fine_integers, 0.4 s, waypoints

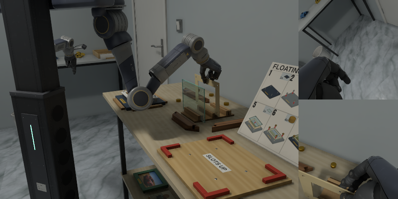R 380 -502 164, 30 25 -92, 69 -72 2, 0, tips 15 38 124, 26 49 125, 5 50 124, -10 40 63, -21 39 57. L 664 467 113, 0 0 -100, -83 -56 0, 25, tips 15 -19 125, 15 -75 126, 6 -43 74, -10 -40 66, -22 -39 60. Base. Camera -875 -806 463, 87 41 -28, 41 -91 -5
38040,-50209,16361,-27453,-11121,-5683,0,1504,3812,12350,2590,4920,12478,527,4983,12441,-966,3988,6337,-2092,3886,5699,66410,46681,11283,-27741,14698,58,2457,1486,-1941,12454,1533,-7460,12568,631,-4336,7387,-957,-3992,6589,-2161,-3860,5991,0,0,0

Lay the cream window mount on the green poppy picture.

39456,-48721,19534,-27400,-11097,-5634,0,1885,6714,10919,2007,3653,11853,474,3616,11649,-966,4019,5909,-2042,3990,5400,66386,46666,11312,-27750,14703,54,2449,1466,-1966,12454,1531,-7451,12566,630,-4317,7358,-959,-3984,6587,-2146,-3858,5995,0,4,0
